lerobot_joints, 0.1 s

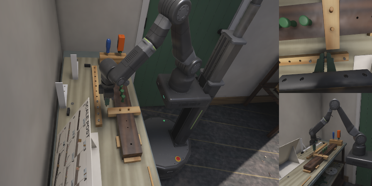R joints -24 44 88 0 49 24, 543 144 107, 0 -1 -100, 0 100 -1, 7. Torso joints 522. Base. Camera 645 829 871, -27 -67 -69, -96 21 17
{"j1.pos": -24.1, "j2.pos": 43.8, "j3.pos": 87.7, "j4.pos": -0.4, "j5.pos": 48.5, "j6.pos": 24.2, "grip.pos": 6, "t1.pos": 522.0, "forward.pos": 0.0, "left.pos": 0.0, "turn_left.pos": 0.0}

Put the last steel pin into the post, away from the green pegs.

{"j1.pos": -30.2, "j2.pos": 43.4, "j3.pos": 87.9, "j4.pos": 0.0, "j5.pos": 48.8, "j6.pos": 30.0, "grip.pos": 0, "t1.pos": 522.0, "forward.pos": -0.1, "left.pos": 0.0, "turn_left.pos": 0.0}
